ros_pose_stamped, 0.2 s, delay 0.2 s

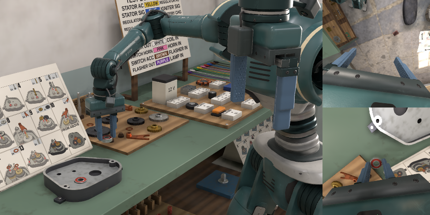R 420 -319 79, 0 0 -100, 98 19 0, 33. L 363 447 417, 0 0 -100, 0 100 0, 110. Base. Camera 696 994 635, -31 -89 -33, -95 33 0
right_pose: {position: {x: 0.4201, y: -0.3192, z: 0.0787}, orientation: {x: -0.635, y: -0.773, z: 0.003, w: 0.000}}
right_gripper: {position: 0.0332}
left_pose: {position: {x: 0.3627, y: 0.4466, z: 0.4175}, orientation: {x: 0.000, y: 1.000, z: 0.000, w: 0.000}}
left_gripper: {position: 0.1100}
base: {forward: 0.0000, left: 0.0000, turn_left: 0.000}

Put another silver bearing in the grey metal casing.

right_pose: {position: {x: 0.4650, y: -0.2294, z: 0.0819}, orientation: {x: -0.635, y: -0.773, z: 0.001, w: 0.000}}
right_gripper: {position: 0.0000}
left_pose: {position: {x: 0.3626, y: 0.4467, z: 0.4174}, orientation: {x: 0.000, y: 1.000, z: 0.000, w: 0.000}}
